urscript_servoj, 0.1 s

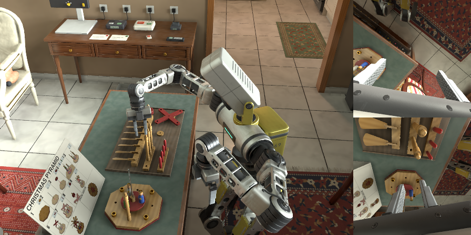R joints 103 68 -93 103 111 -86 -49, 429 -276 1046, 4 31 -95, -100 9 -1, 32. L joints 117 60 -80 122 -60 110 -112, 311 230 1150, 0 0 -100, 0 100 0, 110. Torso joints 419. Base. Camera 657 1003 2097, -24 -76 -60, -95 32 -2
servoj([1.7976, 1.1841, -1.6150, 1.7973, 1.9287, -1.4942, -0.8521]) # right
rq_move(180) # right
servoj([2.0400, 1.0535, -1.3967, 2.1242, -1.0395, 1.9204, -1.9531]) # left
rq_move(0) # left
set_torso([0.419])
set_base([0.000, 0.000, 0.0000])

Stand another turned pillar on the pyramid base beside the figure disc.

servoj([1.7823, 1.3166, -1.6576, 1.8118, 1.9422, -1.4943, -1.0162]) # right
servoj([2.0401, 1.0528, -1.3968, 2.1228, -1.0403, 1.9213, -1.9540]) # left
